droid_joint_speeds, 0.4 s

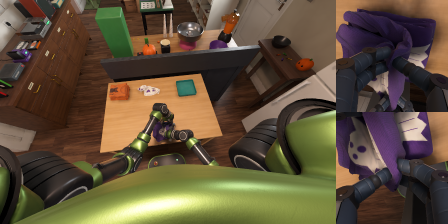R joints -25 -29 109 48 -46 105, 311 -38 100, 19 18 -96, -27 -93 -23, 2, tips 0 -8 141, 12 12 144, -12 10 145. L joints -32 7 82 30 -81 119, 409 -39 99, -12 17 -98, -7 -98 -17, 1, tips 0 8 141, 12 -10 144, -12 -10 145. Torso joints 797. Base. Camera 93 -10 982, 43 -6 -90, -15 -99 0

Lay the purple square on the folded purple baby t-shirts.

[0.31, 0.02, -0.22, 0.37, -0.14, -0.52, 1.00, 0.000, 0.000, 0.000, 0.000, 0.000, 0.000, 0.000, 0.000, 0.000, -0.11, 0.13, -0.32, -0.09, 0.17, 0.04, 1.00, 0.000, 0.000, 0.000, 0.000, 0.000, 0.000, 0.000, 0.000, 0.000, 0.000, 0.000, 0.000, 0.000]
